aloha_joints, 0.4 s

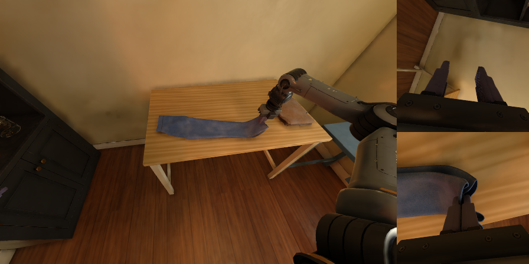R joints 113 82 -119 77 -77 1 -60, 433 -656 905, 13 -7 -99, -57 -82 -2, 6. L joints 93 69 -86 102 -42 -23 19, 672 384 1076, 85 -4 -53, 53 -2 85, 48. Torso joints 431. Base. Head -36 52. Camera 221 -44 1478, 50 -36 -79, -59 -81 0
[1.617, 1.208, -1.505, 1.777, -0.740, -0.409, 0.329, 0.51, 1.975, 1.423, -2.071, 1.351, -1.346, 0.017, -1.042, 0.07, 0.431, 0.000, 0.000, 0.000, -0.628, 0.909]

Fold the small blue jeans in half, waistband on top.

[1.617, 1.208, -1.505, 1.777, -0.740, -0.409, 0.329, 0.51, 1.997, 1.341, -2.040, 1.418, -1.443, -0.056, -0.914, 0.04, 0.431, 0.000, 0.000, 0.000, -0.626, 0.908]
